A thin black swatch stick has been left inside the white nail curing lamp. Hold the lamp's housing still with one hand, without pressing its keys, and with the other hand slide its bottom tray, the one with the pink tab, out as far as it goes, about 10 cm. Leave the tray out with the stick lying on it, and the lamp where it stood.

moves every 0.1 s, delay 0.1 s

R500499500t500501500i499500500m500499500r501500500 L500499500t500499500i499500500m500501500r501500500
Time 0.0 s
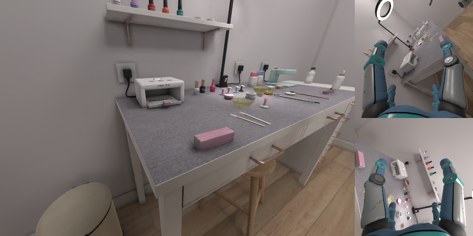C524 R583471313413506549544465583126t500427623i572500623m500572623r428500623e612536273 L432497279575508566565507424126t500573623i573500623m500427623r427500623e388535187

R493503504502498496500t500503501i496500501m500496501r504500501 L504499507498499499500t500497501i496500502m500504502r504500502
R482509510504496491500t500509503i486500504m500486504r514500504e497500506 L509499519495496497500t500491503i486500504m500514504r514500504
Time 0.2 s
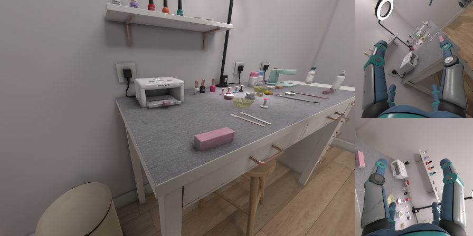C524 R582471314413508548543463583126t500429623i571500624m500571624r429500624e612536274 L432497280575508566566506425126t500572623i572500623m500428623r428500623e388535188

R474513514506494487500t500504500i496500500m500496500r504500500e498499506 L511499528494495495500t500495500i496500500m500504500r504500500
R472514515506494486500t500502499i498500499m500498499r502500499e498498509 L512500530493494495500
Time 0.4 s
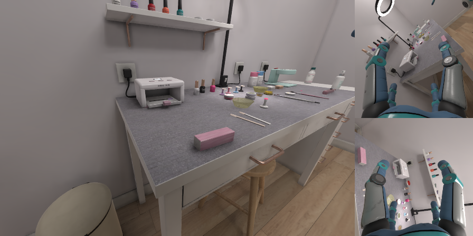C524 R576474317412514545535456583117t500434625i564500626m500564626r436500626e611536275 L435497287573509568569500427117t500566625i564500626m500436626r436500626e387535193

R472514515506494486500t500500498i502500498m500502498e502496506 L512500529493494495500t500500498i502500497m500498497r498500497
R473514515506494486500t500502499i499500498m500499498r501500498e507493502 L513500529493494495500t500498499i499500498m500501498r501500498
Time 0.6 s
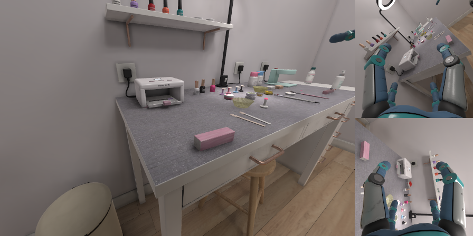C524 R570478320412522542526449582119t500433624i565500624m500565624r435500624e611535277 L437497293570510571572494431119t500566624i566500624m500434624r434500624e388534198

R473514514506493486500t500504499i497500499m500497499r503500499e505492506 L513500529493494495500t500497499i497500499m500503499r503500499
R473514515506493486500t500505500r504500500 L512499529493495495500t500495500i496500500m500504500r504500500
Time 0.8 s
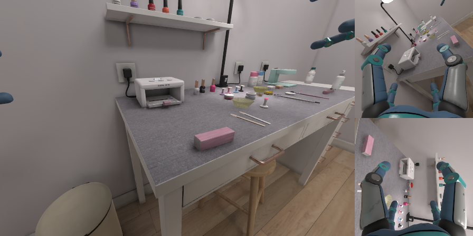C524 R564481323412530538516443581115t500435623i564500623m500564623r436500623e613533278 L440498300567511573574488434115t500564623i564500623m500436623r436500623e389534205

R473513515507494486500t500504500i495500500m500495500r505500500 L511500529493495496500t500496500i495500500m500505500r505500500
R472513515507494486500t500504500i495500500m500495500r505500500 L512500529493494496500t500496500i495500500m500505500r505500500
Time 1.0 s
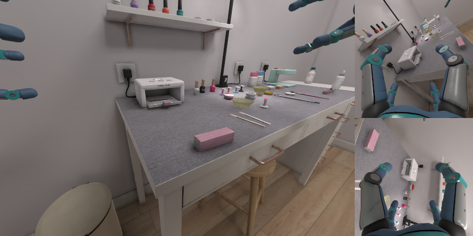C524 R558485327414537536506438578110t500438623i562500623m500562623r439500623e612532282 L442498306565513575576482438110t500561623i562500623m500438623r438500623e391533211

R473514515506494486500t500506500i495500500m500495500 L513500528493494495500i495500500m500505500r505500500e517501529
R473514515506494486500t500503500i495500500m500495500r505500500 L513500528493494495500t500497500i495500500m500505500r505500500
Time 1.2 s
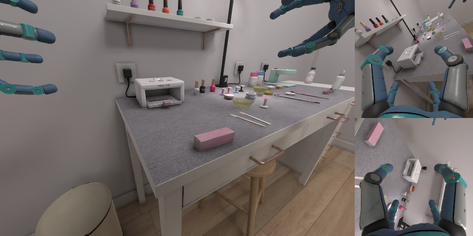C524 R552489330417545534495435576104t500441623i558500623m500558623r442500623e612530286 L445498312562515577578476442105t500559623i559500623m500441623r441500623e394533217

R472513515506494486500t500508500i495500500m500495500r505500500 L513500529493494495500t500492500i495500500m500505500r505500500
R472513514506494486500t500502500i495500500m500495500r505500500 L512500529493495495500t500497500i495500500m500505500r505500500
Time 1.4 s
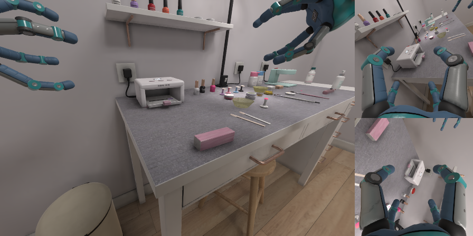C524 R546492334421552532485433572099t500444623i556500623m500556623r444500623e611527291 L448499319559517579580470447100t500557623i556500623m500444623r444500623e398533223

R473513514506494486500t500508500i495500500m500495500r505500500 L512500529493495495500t500492500i495500500m500505500r505500500
R473513514507494486500t500507500i495500500m500495500r505500500 L512499528493494495500t500499500i495500500m500505500r505500500
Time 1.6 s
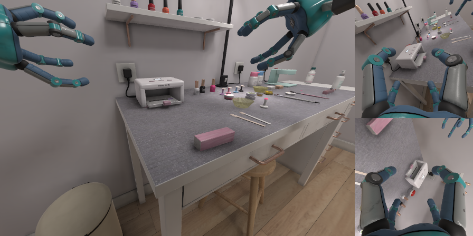C524 R540495337425559531474432568093t500447623i553500623m500553623r447500623e611524296 L451499326556519580580465452094t500554623i553500623m500447623r447500623e401532229

R472513515507494486500t500508500i495500500m500495500r505500500 L513499528493494496500t500492500i495500500m500505500r505500500
R472513515506494487500t500506500i495500500m500495500r505500500 L513500528493494496500t500493500i495500500m500505500r505500500
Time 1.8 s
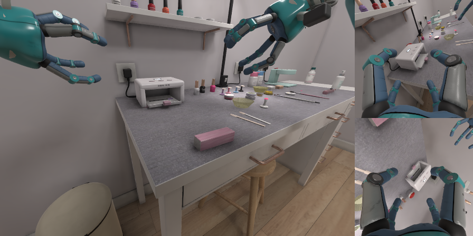C524 R533499341431565531463432563084t500453623i550500623m500550623r450500623e609520301 L453499332553522582581460458088t500551623i551500623m500449623r449500623e405530234

R472514514506494487500t500506500i495500500m500495500r505500500e485486525 L513500529493494495500t500491500i495500500m500505500r505500500e522492524
R473514514506494486500t500505500i494500500m500494500r506500500e482487524 L512500529493495495500t500494500i495500500m500505500r505500500e522491523
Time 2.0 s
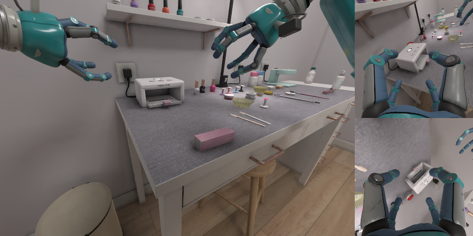C524 R527502344436571530454433558078t500456623i547500623m500547623r452500623e606517307 L456500338551524583581455464080t500545623i548500623m500452623r452500623e410528239

R472513514506494486500t500504500i495500500m500495500r505500500 L512500528493495495500t500494500i495500500m500505500r505500500
R471513514506493486500t500504500i494500500m500494500r506500500 L513499528493494495500i494500500m500506500r506500500
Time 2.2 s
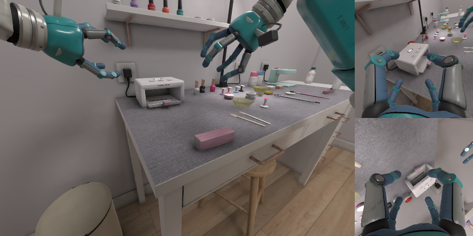C524 R521506347443576531444437553072t500459623i544500623m500544623r456500623e602514312 L458500345548527583581450469074t500542623i545500623m500455623r455500623e414526244

R472514514506493486500t500505500i495500500m500495500r505500500e481481523 L513500528493494496500t500495500i495500500m500505500r505500500
R472514514507494486500t500505500i494500500m500494500r506500500e483475523 L513500529493495496500t500495500i494500500m500506500r506500500
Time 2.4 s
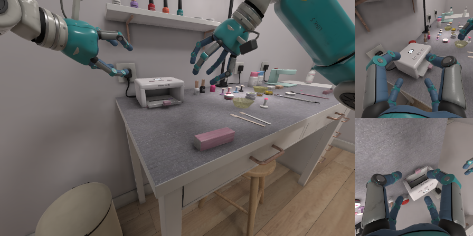C524 R515509351450581531434441547067t500461623i541500623m500541623r458500623e597510317 L461500351545530584580446476068t500539623i542500623m500458623r458500623e419522249

R472514514507494487500t500505500i495500500m500495500r505500500e478478521 L513499528493495495500t500495500i495500500m500505500r505500500
R472514514506494486500t500505500i495500500m500495500r505500500e472484519 L514499528493494495500t500495500i495500500m500505500r505500500
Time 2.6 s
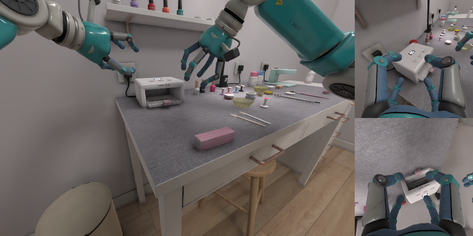C524 R509513354457584534427446541061t500464623i538500623m500538623r461500623e593504322 L464500358543533584579442482062t500536623i539500623m500461623r461500623e423518253

R473513512505494487500t500505500i495500500m500495500r505500500e472484517 L513500526494494496500t500495500i495500500m500505500r505500500
R477511510505494489500t500505500i495500500m500495500r505500500e477482514 L511500523495495497500t500496500i495500500m500505500r505500500
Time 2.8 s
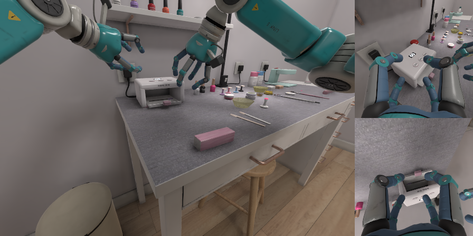C524 R504516358465587535420453536055t500467623i536500623m500536623r464500623e587501326 L466501364541536584578438488056t500533623i537500623m500463623r463500623e427513257

R481509509504495491500t500504500i495500500m500495500r505500500e480486511 L509499519495496497500t500497500i495500500m500505500r505500500
R485507507504497493500i495500500m500495500r505500500e482490508 L507499515496497497500i495500500m500505500r505500500
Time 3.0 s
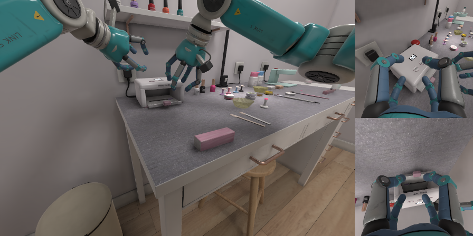C524 R499519360470588537415458531050t500470623i533500623m500533623r467500623e582498329 L468501369539538584577436493051t500531623i534500623m500466623r466500623e431509260

R490504504503498495500t500502499i497500499m500497499r503500499e488493505 L505499509t500498499i497500499m500503499r503500499
R496500501t500508498i490500497m500490497r510500497e495496502 Lt500492498i490500498m500510498r510500498
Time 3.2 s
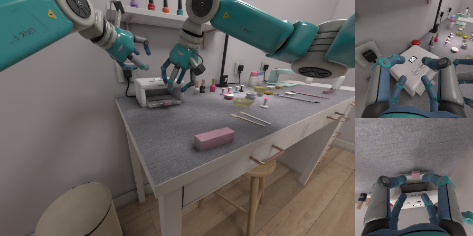C524 R497520361473588538413461529046t500471623i531500623m500531623r469500623e579496330 L469501371538539584576435495048t500530623i531500623m500469623r469500623e432506261

Rt500502499i497500499m500497499r503500499 L501498499500500500500t500498500i497500500m500503500r503500500
Rt500505499i493500499m500493499r507500499 Lt500495499i493500498m500507498r507500498
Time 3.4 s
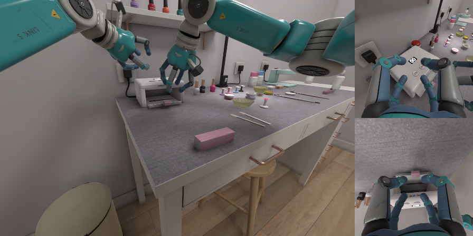C524 R497520361473588538413461529037t500476622i526500621m500526621r474500621e579496330 L469501371538539584576435495039t500525622i527500622m500473622r473500622e432506261

Rt500496502i503500502m500503502r497500502 Lt500504501i503500501m500497501r497500501
Rt500496501
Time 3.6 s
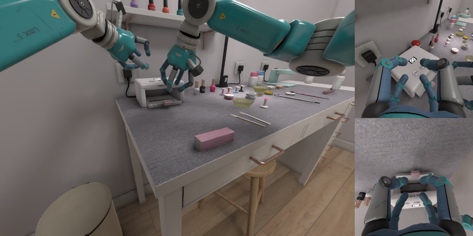C524 R497520361473588538413461529036t500476622i525500622m500525622r475500622e579496330 L469501371538539584576435496038t500525622i526500622m500474622r474500622e432506261

hold
R501497499 L501497499
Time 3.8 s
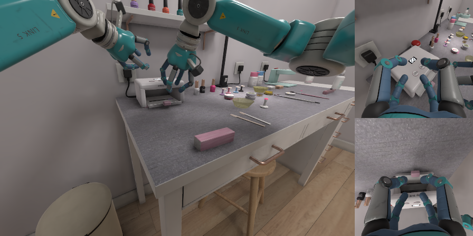C524 R497520361473588538413461529043t500472623i528500623m500528623r472500623e579496330 L469501371538539584576435495044t500529623i529500623m500471623r471500623e432506261

L500496499
hold
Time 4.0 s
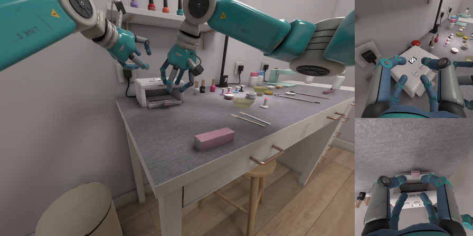C524 R497520361473588538413461529044t500471623i529500623m500529623r471500623e579495330 L469501371538539584576435495045t500529623i529500623m500471623r471500623e432506261

L500498499
hold
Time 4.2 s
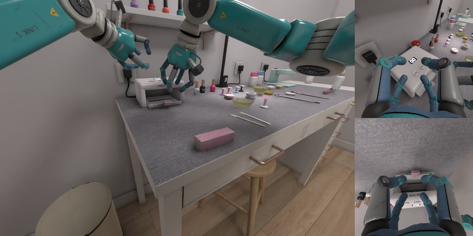C524 R497520361473588538413461529044t500471623i529500623m500529623r471500623e579495330 L469501371538539584576435495045t500529623i529500623m500471623r471500623e432506261

R499500500 L501500500499500500500
R496508503 L501508503497500501500
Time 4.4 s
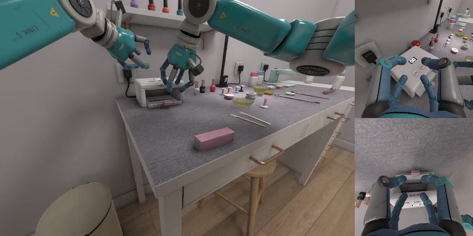C524 R497520361473588538413461529044t500471623i529500623m500529623r471500623e579496330 L469501371538539584576435496045t500529623i529500623m500471623r471500623e432506261

R493517507 L500515507496500502500
R491520509 L500518509496499502500e499489505
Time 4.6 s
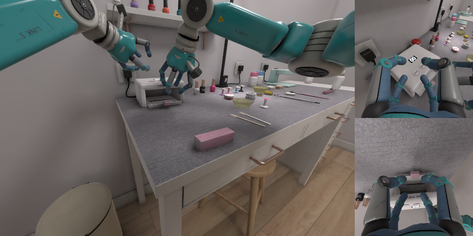C524 R495524363473588538413461529044t500471623i529500623m500529623r471500623e578497330 L469505373538542582577436498045t500529623i529500623m500471623r471500623e433504262

R491520508 L500517508496499502500
R492518507 L499513506
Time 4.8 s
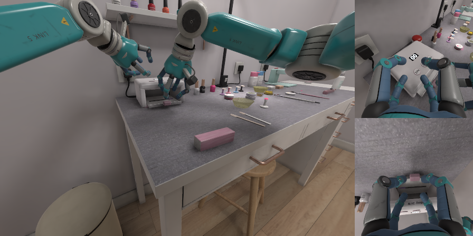C524 R493528365473588538413461529044t500471623i529500623m500529623r471500623e576499330 L469509375536546581578437501045t500529623i529500623m500471623r471500623e433502263

R494516506500501500500e495503500 L501510503498500501500
R495511505e497498501 L501508501
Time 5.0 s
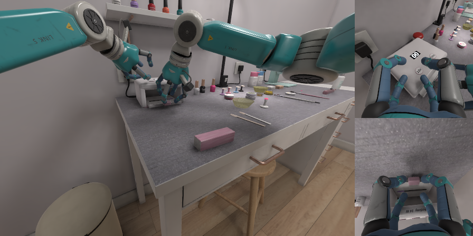C524 R492532367473588538413461529044t500471623i529500623m500529623r471500623e575500329 L469511376536547581578438502045t500529623i529500623m500471623r471500623e434501264

R496508504e499497501 L501506501
R498508503 L501506501e497499500
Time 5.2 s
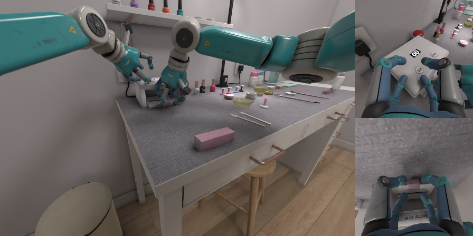C524 R491534368473588538413461529044t500471623i529500623m500529623r471500623e574499330 L469513376536547581578438502045t500529623i529500623m500471623r471500623e434501264

R498507503 L501505500e496499500
hold
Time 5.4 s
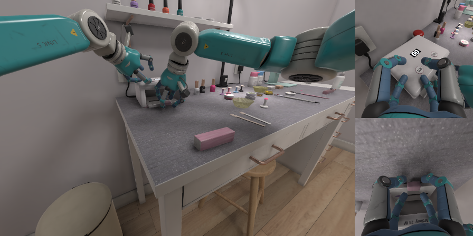C524 R490536368473588538413461530044t500471623i529500623m500529623r471500623e574500330 L469513376536547581578438501044t500529623i529500623m500472623r471500623e433500264

R500500500 Lm500498501
Ri499500500m500499500r501500500
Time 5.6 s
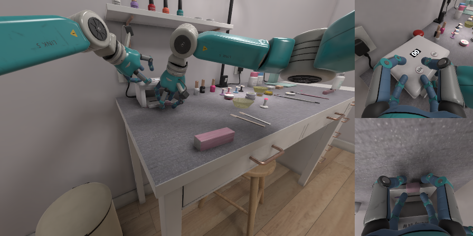C524 R490537369473588539413461529044t500472623i529500623m500529623r471500623e574500330 L469513376536547581578438501044t500529623i529500623m500472623r471500623e433500264

Rt500501500i497500499m500497499r503500499 Lm500497501
Rt500506498i489500496m500489496r512500496
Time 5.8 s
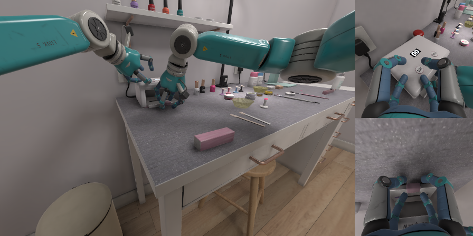C524 R490537369473588539413461529042t500472623i528500623m500528623r472500623e574500330 L469513376536547581578438501044t500529623i529500623m500472623r471500623e433500264

Rt500514495i478500491m500478491r522500491 Lm500496501r498500501
Rt500520491i472500485m500472485r528500485
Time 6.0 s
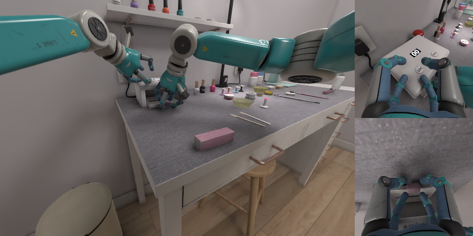C524 R490537369473588539413461529033t500476621i522500621m500522621r478500621e574500330 L469513376536547581578438501044t500529623i529500623m500472623r471500623e433500264

Rt500513495i481500492m500481491r520500491
Rt500506498i490500496m500489496r512500495 Lm500495501
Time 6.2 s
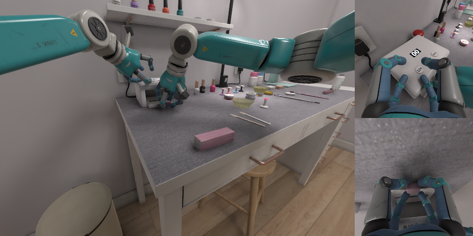C524 R490537368473588538413461530030t500478621i520500620m500521621r478500621e574500330 L469513376536547581578438501044t500529623i529500623m500472623r471500623e433500264

Rt500510496i484500493m500483492r519500491
Rt500512495i482500491m500480491r522500489
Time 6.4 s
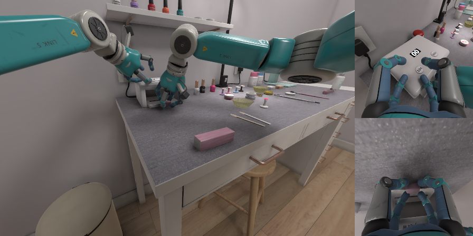C524 R490537369473588538413461530030t500478621i520500621m500521621r478500622e574500330 L469513376536547581578438501044t500529623i529500623m500472623r471500623e433500264

Rm500480490r522500488 L499505499m500494501
Rr522500488 Lr497500500
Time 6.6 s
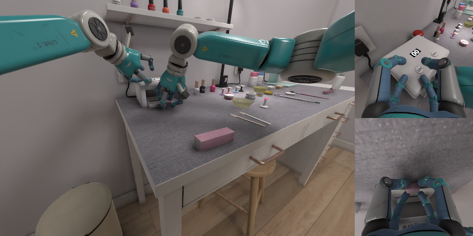C524 R490537369473588538413461530029t500478621i520500621m500521621r478500622e574500330 L469513377536547581578438501044t500529623i529500623m500472623r471500623e433500264

hold
Lm500493501
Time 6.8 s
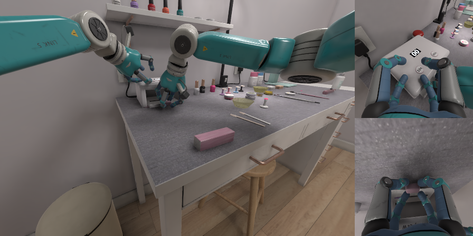C524 R490537369473588538413461530029t500478621i520500621m500521621r478500622e574500330 L469513377536547581578438501044t500529623i529500623m500472623r471500623e433500264

Lm500493502
Lm500492502
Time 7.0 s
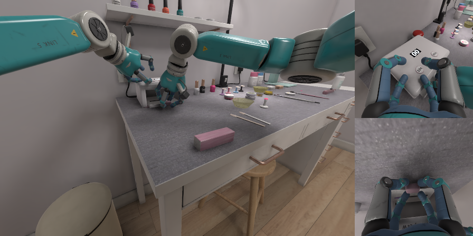C524 R490537369473589538413461530029t500478621i520500621m500521621r478500622e574500330 L469513377536547581578438501044t500529623i529500623m500472623r471500623e433500264

Lr496500501
hold
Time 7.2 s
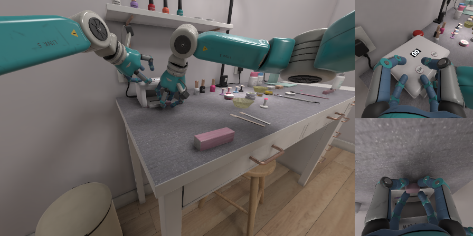C524 R490537369473589538413461530029t500478621i520500621m500521621r478500622e574500330 L469513377536547581578438501044t500529623i529500623m500472623r471500623e433500264

Lm500491501
Lr496500501
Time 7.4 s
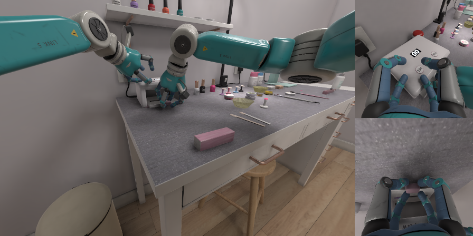C524 R490537369473589538413461530029t500478621i520500621m500521621r478500622e574500330 L469513377536547581578438501044t500529623i529500623m500472623r471500623e433500264

hold
R499499500m499480490 Lm500490501
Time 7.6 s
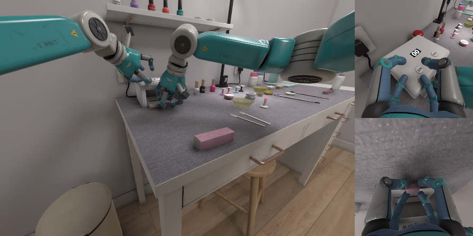C524 R490537369473589538413461530029t500478621i520500621m500521621r478500622e574500330 L469513377536547581578438501044t500529623i529500623m500472623r471500623e433500264

Rm499480490 Lr495500501
Rm499480490
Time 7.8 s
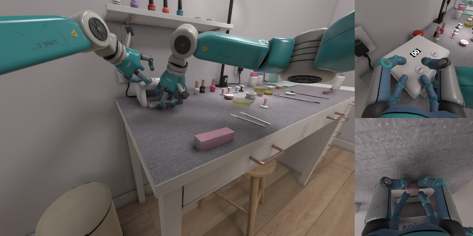C524 R490537369473589538413461530029t500478621i519500621m500521621r478500622e573500330 L469513377536547581578438501045t500529623i529500623m500472623r471500623e433500264

R500499500m499480490
Rm498480490 Lm500490502
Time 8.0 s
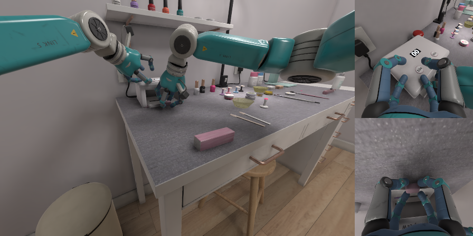C524 R490537369473589538413461530029t500478621i519500621m500521621r478500622e573500330 L469513377536547581578438501045t500529623i529500623m500471623r471500623e433500264

Rm498480490
R501499497m498480490
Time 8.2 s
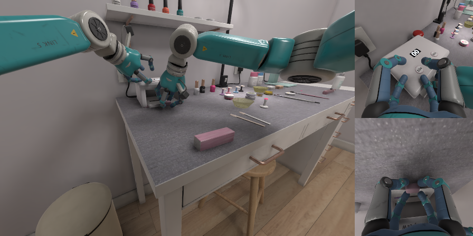C524 R490537369473588538413461530029t500478621i519500621m500521621r478500622e573500330 L469513377536547581578438501045t500529623i529500623m500471623r470500623e433500264

R502499494m498480490
R504499491t500513494i481500490m498479488r524500486 Lm500490501
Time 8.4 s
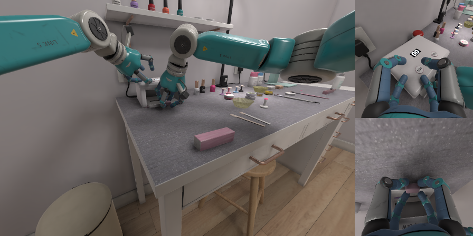C524 R490537368473588538413461530029t500478621i519500621m500521621r478500622e574500330 L469513376536547581578438501045t500529623i529500623m500471623r470500623e433500264

R506499488t500515493i478500488m498476486r527500484
R508499484t500518491i476500485m498473483r530500480
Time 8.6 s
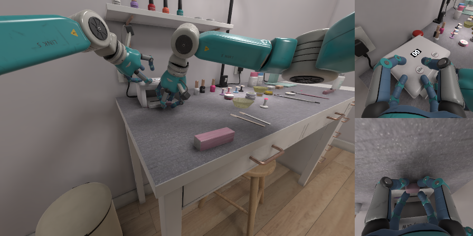C524 R491537366473588538413461529029t500479621i518500620m500520621r478500622e575500329 L470513376536547581578438501045t500529623i529500623m500471623r470500623e433500264

R509499482500500500500t500518490i475500484m498472482r532500479
R510499482t500516491m498474484r533500477
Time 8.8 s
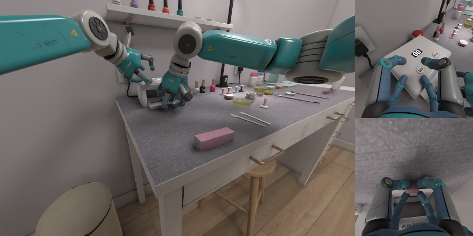C524 R493537362473588538413460529024t500481620i517500620m500518619r478500622e578500329 L470513376536547581578438501045t500529623i529500623m500471623r470500623e433500264

R510499482m498475486
R509499482m497475486 Lr498500500
